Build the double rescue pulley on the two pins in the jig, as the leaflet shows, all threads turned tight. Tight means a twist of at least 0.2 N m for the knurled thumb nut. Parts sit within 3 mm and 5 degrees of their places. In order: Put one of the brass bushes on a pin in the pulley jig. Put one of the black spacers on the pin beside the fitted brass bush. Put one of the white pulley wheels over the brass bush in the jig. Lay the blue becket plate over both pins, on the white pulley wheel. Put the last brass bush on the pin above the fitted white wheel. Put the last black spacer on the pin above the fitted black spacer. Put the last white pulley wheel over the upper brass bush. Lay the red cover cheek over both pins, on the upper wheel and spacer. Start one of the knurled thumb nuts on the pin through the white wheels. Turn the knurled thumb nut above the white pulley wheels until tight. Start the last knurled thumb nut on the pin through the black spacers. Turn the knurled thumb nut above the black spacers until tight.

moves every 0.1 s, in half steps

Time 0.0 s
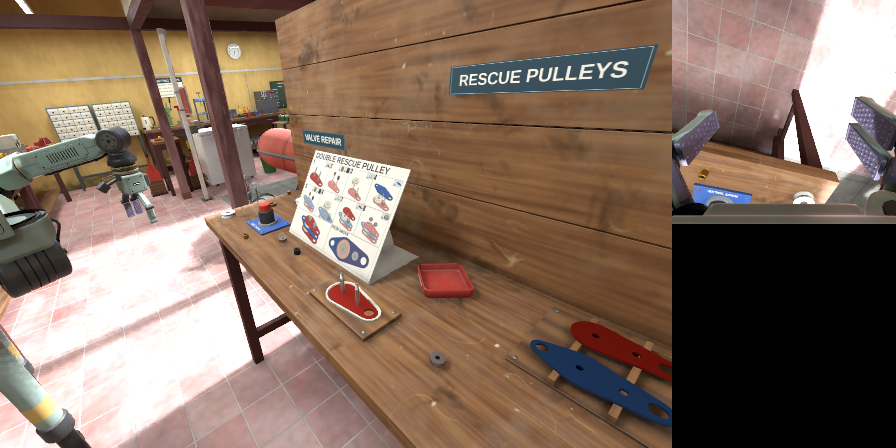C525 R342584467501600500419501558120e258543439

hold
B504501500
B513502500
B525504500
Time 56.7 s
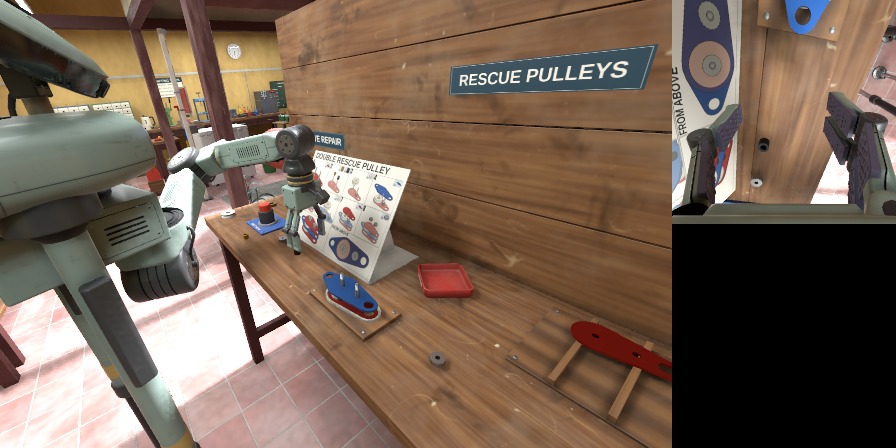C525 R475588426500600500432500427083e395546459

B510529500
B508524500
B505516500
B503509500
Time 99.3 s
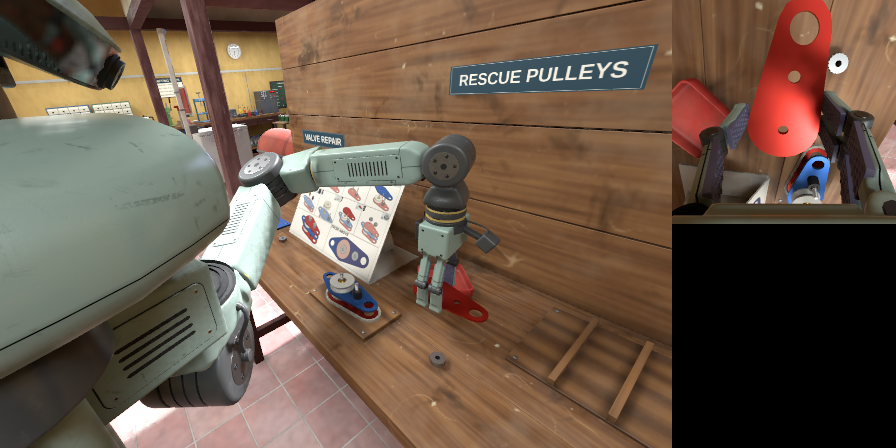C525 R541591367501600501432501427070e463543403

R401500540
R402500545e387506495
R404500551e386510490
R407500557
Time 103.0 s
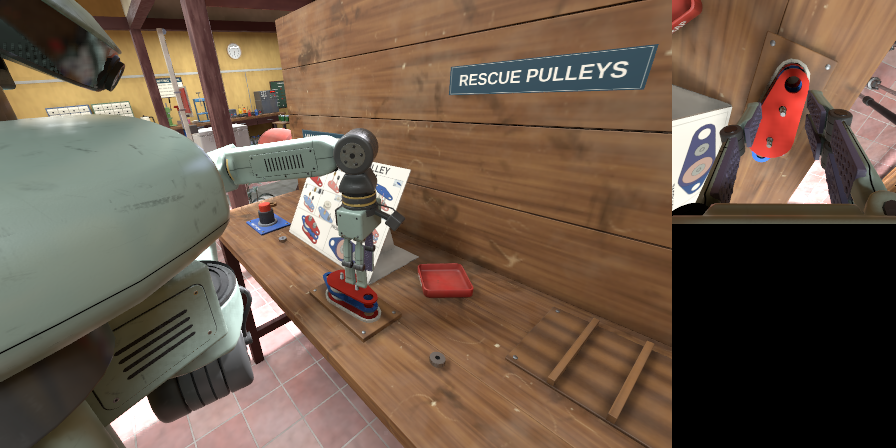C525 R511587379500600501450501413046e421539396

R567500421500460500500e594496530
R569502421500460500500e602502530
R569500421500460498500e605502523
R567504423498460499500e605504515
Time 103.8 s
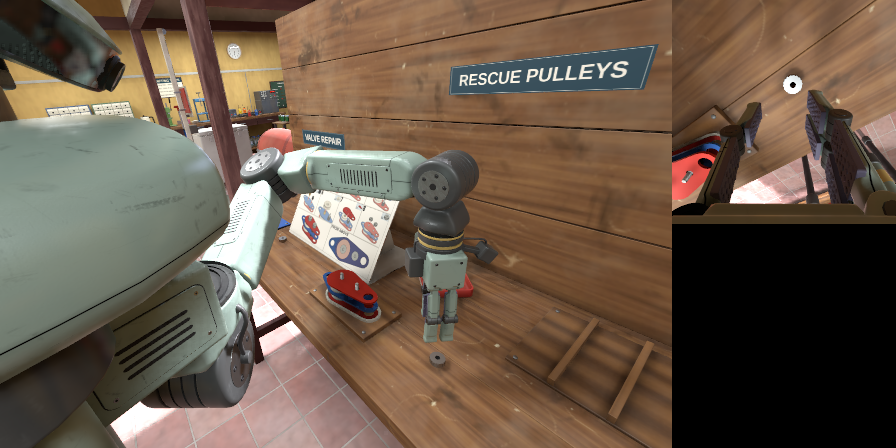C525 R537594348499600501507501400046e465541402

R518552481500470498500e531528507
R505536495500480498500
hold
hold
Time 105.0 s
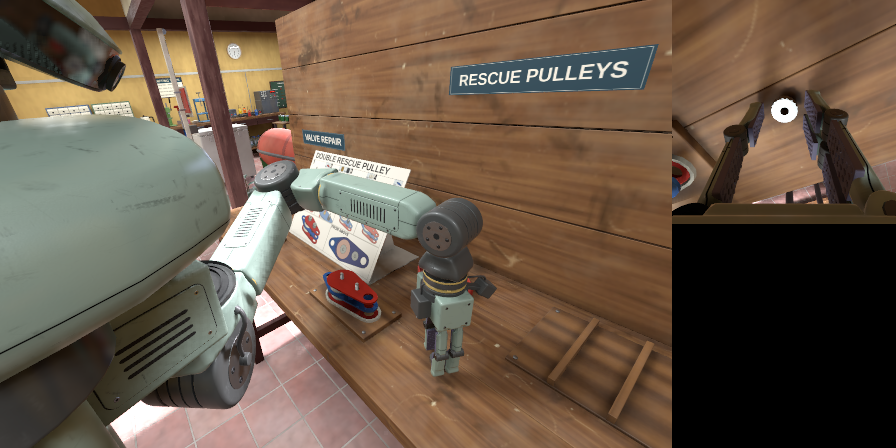C525 R538610346500600501519501402037e469548404

R500512500
hold
hold
R500500500500500500481
hold
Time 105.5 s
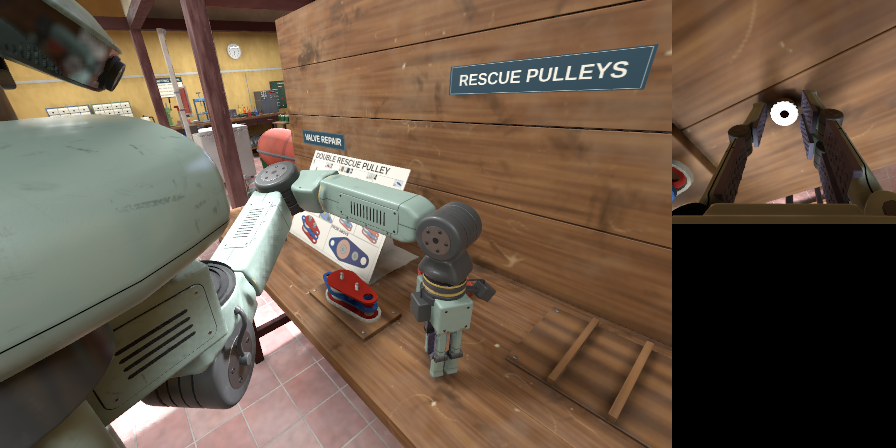C525 R538611346500600501519501402035e469548404

hold
hold
hold
hold
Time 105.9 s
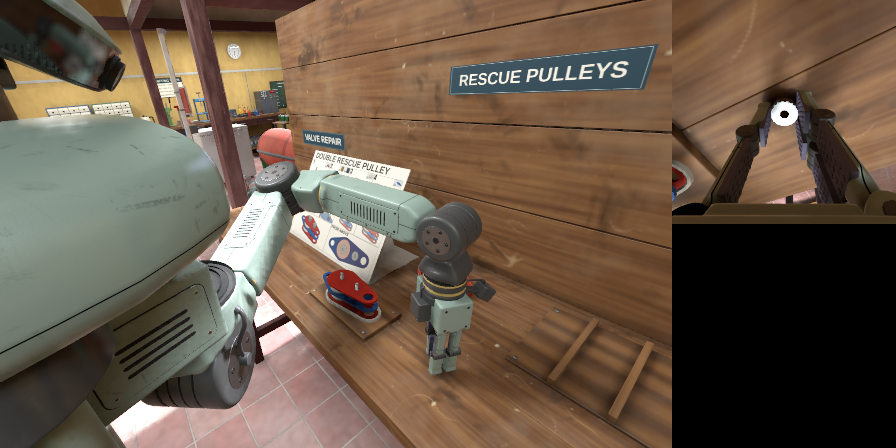C525 R538611346500600501519501402024e469548404

hold
hold
hold
hold
R500472500500488500500
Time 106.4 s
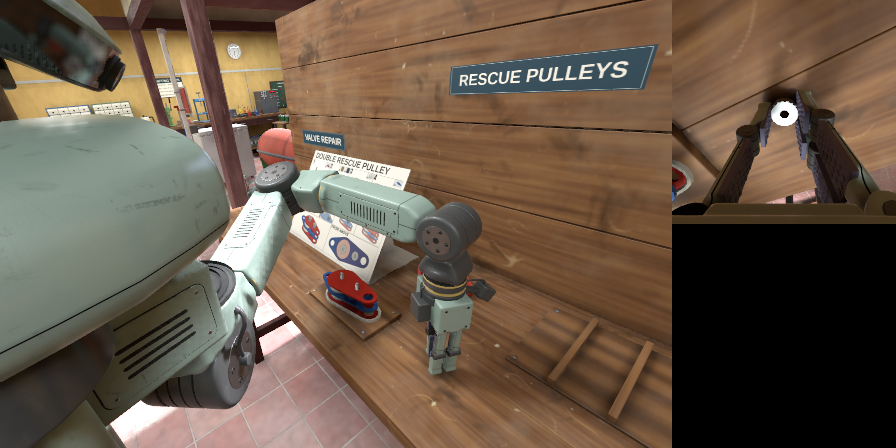C525 R538610346500600500519501402024e469548404

R499442502500474500500
R494416510500466500500
R484406518500462500500
R465422540500460500500
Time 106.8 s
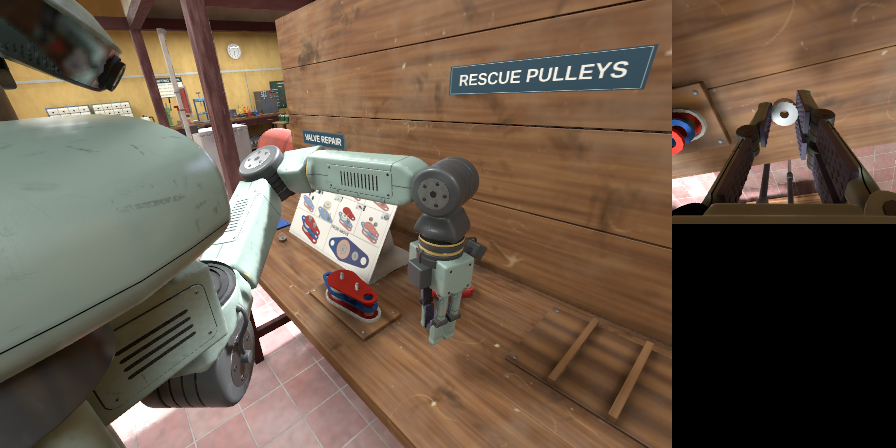C525 R536592349500600500544500410024e464539402

R446448563500460500500e411490500
R435476576498462500500
R430494582500462502500
R427500585500460502500
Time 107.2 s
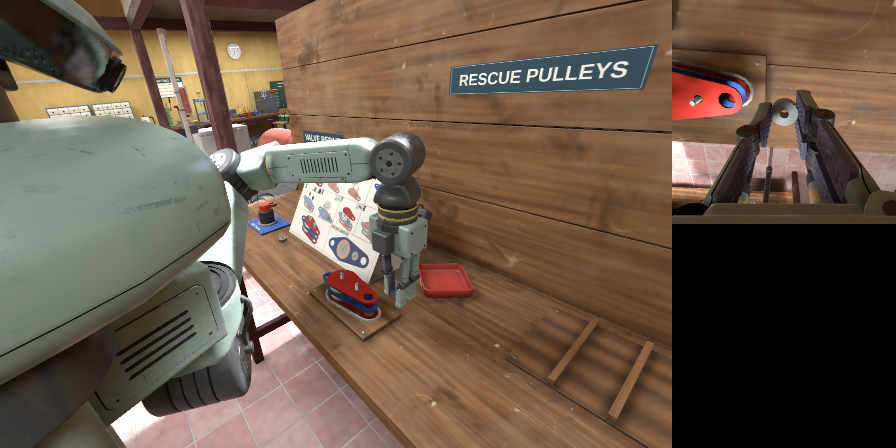C525 R522588366500600500568500427024e443539402

R428502584500460502500
R430502584500462502500
R430502582500462502500
R431502579502462500500
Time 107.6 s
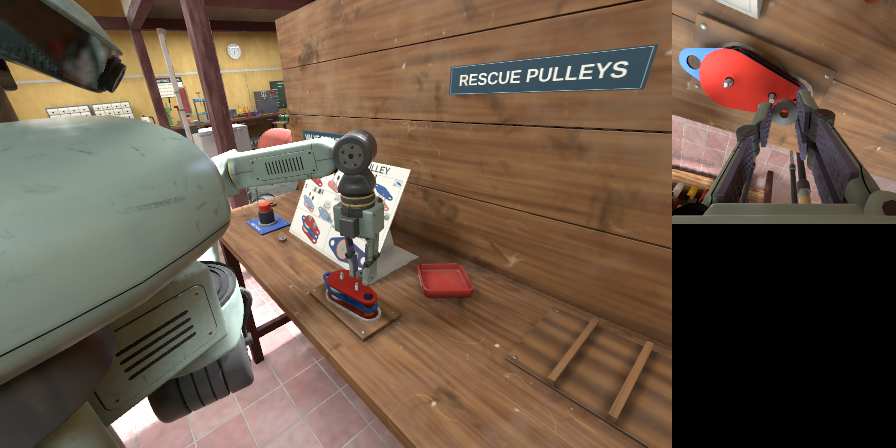C525 R506588384500600499586500450024e421543397

R436506574502462500500e430520474
R452512555500468502500e452516481
R469518539500474502500
R486512518
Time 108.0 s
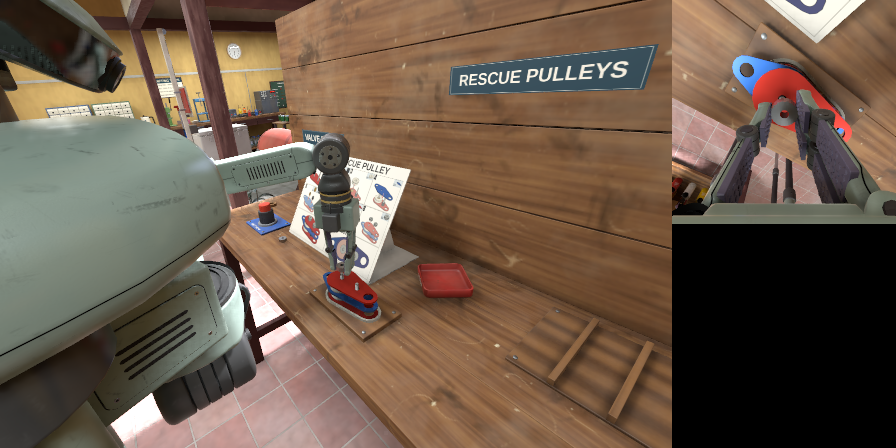C525 R497591395500600500595500470024e409546393

R495504505
R500500500500500500500
hold
hold
R500504498
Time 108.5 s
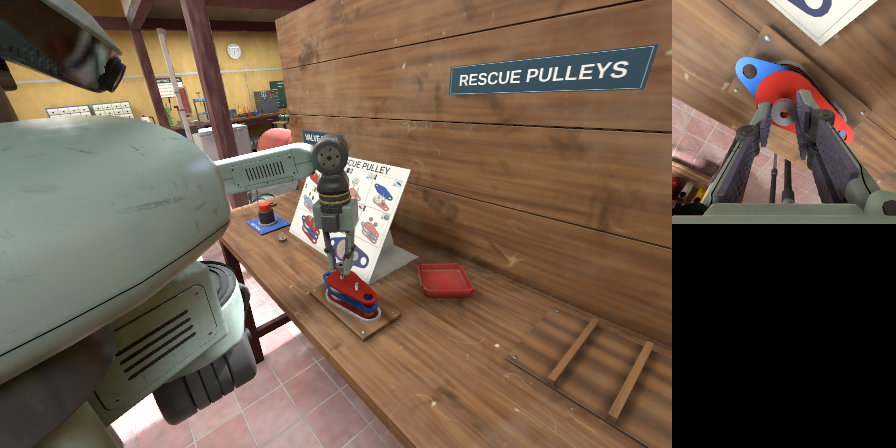C525 R497591395500600500595500470024e408547392

R500510498
R500516498
R502518500
R502516500
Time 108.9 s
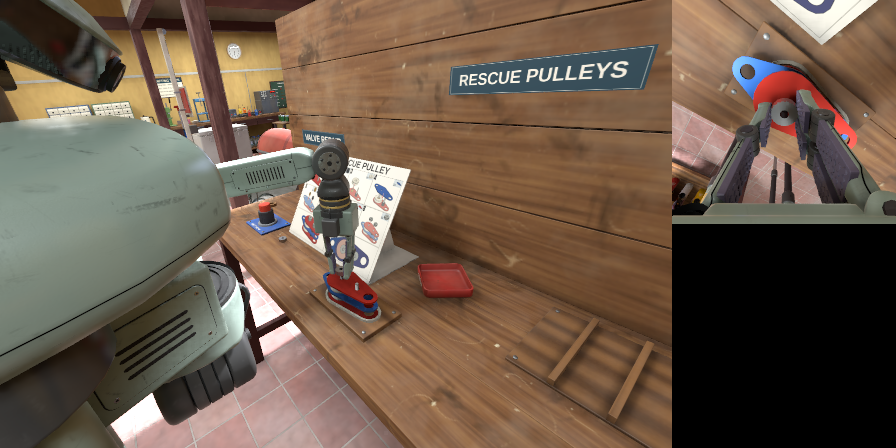C525 R497594395500600500595500470024e408548393

R500512500
hold
hold
R498504500500542500500
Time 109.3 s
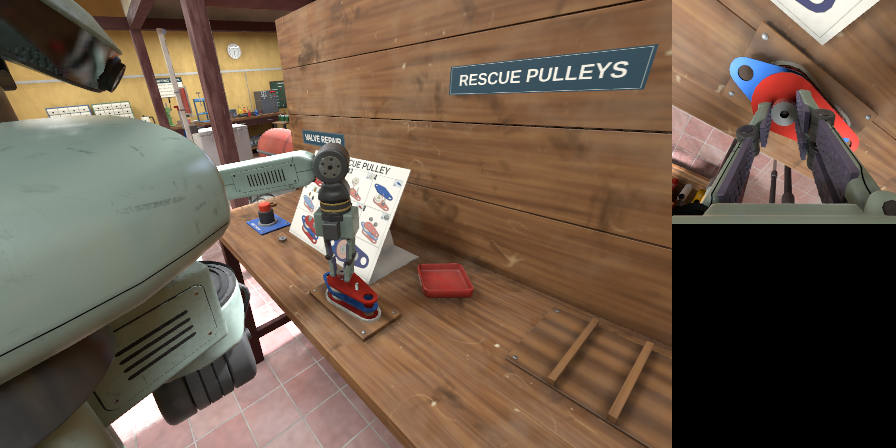C525 R497595395500600500595500470024e408548393

R498504500500586500500e504520509
R500502500500606500500e501514506
R500502500500606500500e502502501
R500502500500608500500e502504501
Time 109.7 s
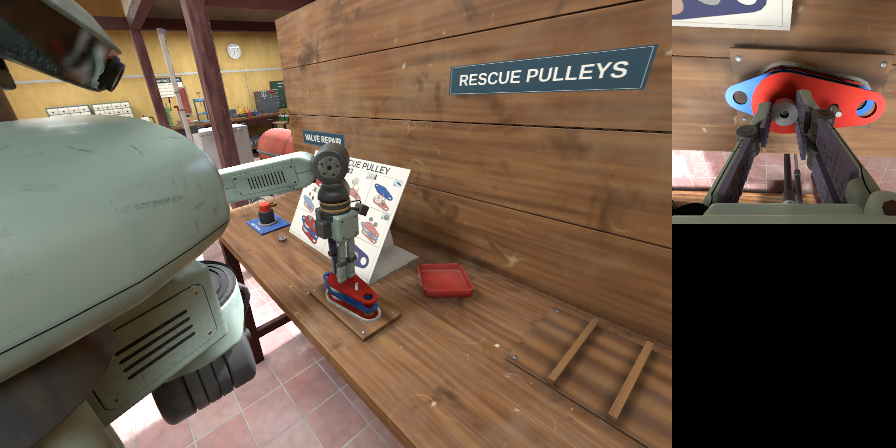C525 R497595395500600500555500416024e409551394

R500502498500608500500e499492496
R500502498500608502500e500504502
R500502498500608502500e500498500
R500502500500608500500e503510503
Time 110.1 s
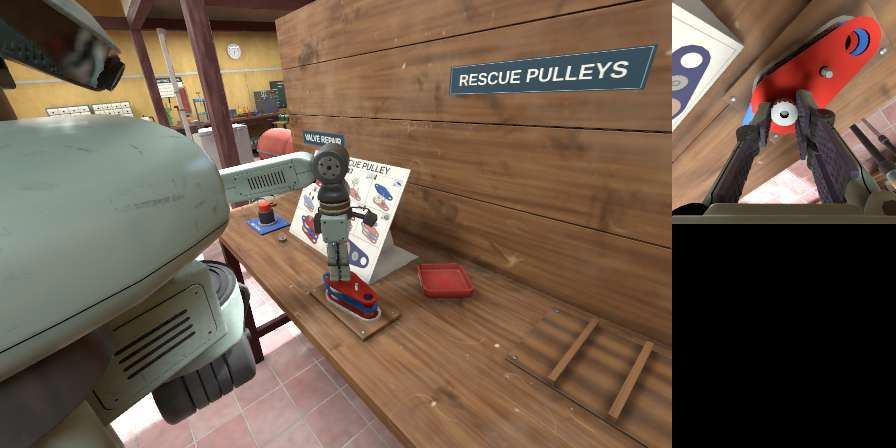C525 R497595395500600500479500402024e408551394

R500502500500604500500e500498498
R500502500500606502500e500494498
R500502498500606500500e499492496
R500502498498606500500e500504502
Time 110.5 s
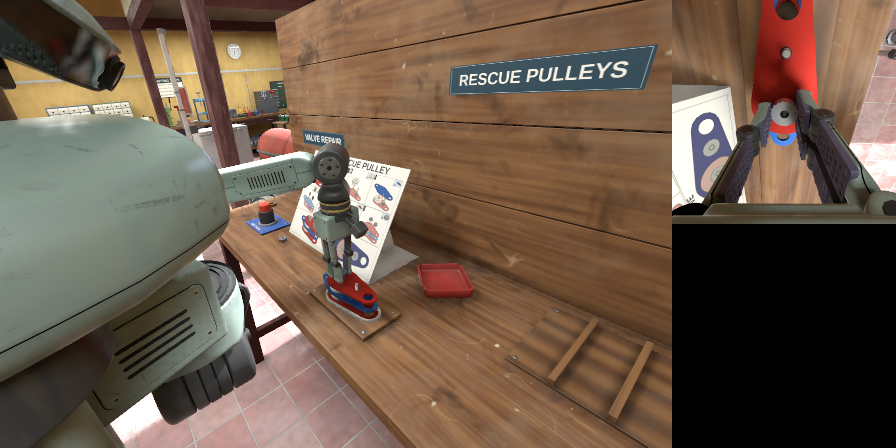C525 R497595395500600500416501445024e408551394

R500502498499606502500e500502502
R500502498500606502500e503506503
R498502499500604502500e500500500
R498502499499606502500e500504502
